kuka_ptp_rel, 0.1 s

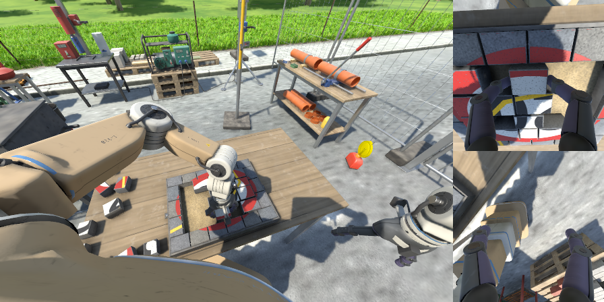R joints 107 46 -118 127 -71 0 -94, 307 -298 1006, 0 0 -100, -14 -99 0, 126, tips 0 -74 146, 0 74 147. L joints 78 10 -113 97 -66 -15 123, 308 123 863, 0 0 -100, -61 79 0, 57, tips 0 37 146, 0 -36 146. Torso joints 614. Base. Camera 92 26 1483, 64 24 -73, 35 -94 0

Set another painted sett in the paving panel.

R: PTP_REL {A1 0.10, A2 0.01, A3 0.04, A4 0.04, A5 -0.05, A6 0.10, A7 0.03}
L: PTP_REL {A1 0.09, A2 -0.12, A3 -0.57, A4 -0.24, A5 0.60, A6 0.13, A7 -0.12}
L: GRIP(41.5)
